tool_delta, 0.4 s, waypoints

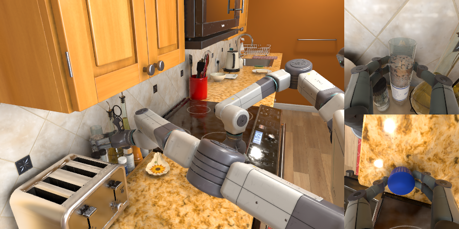R 215 585 810, 0 100 0, -100 0 2, 48, tips 0 -35 145, 12 30 146, -12 32 146. L -303 440 846, -90 21 37, 38 0 93, 43, tips 0 30 145, 12 -31 146, -12 -30 146. Camera 610, -1 38 93, 100 4 0

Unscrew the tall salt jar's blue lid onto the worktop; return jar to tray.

R501497465500500500526t500486501i500516500m500514500 L487500502500500500485t500461482i500534488m500533488
